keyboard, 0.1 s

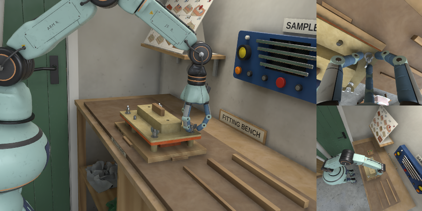R 137 367 999, 0 100 0, 43 0 -90, 31, tips 0 -24 147, 20 12 146, -20 12 146. Base. Camera 475, 2 29 96, 100 -6 0

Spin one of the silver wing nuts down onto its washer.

> r10 s5 k1 e1 index 0 0 1
